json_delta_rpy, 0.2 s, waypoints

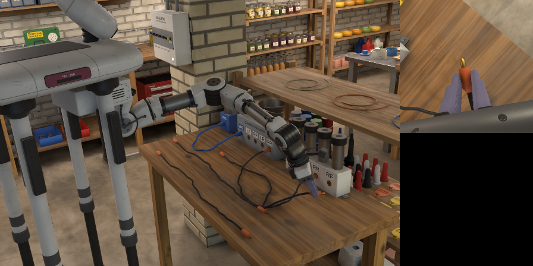R 596 -587 111, 28 -30 -91, -76 -65 -2, 15. Base. Camera -483 -1316 858, 59 71 -38, 75 -66 -6

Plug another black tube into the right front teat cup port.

{"arm": {"position": {"x": 28.3, "y": 38.9, "z": -10.0}, "rotation": {"roll": 0.4, "pitch": -0.3, "yaw": 13.5}, "grip": 0.00}}
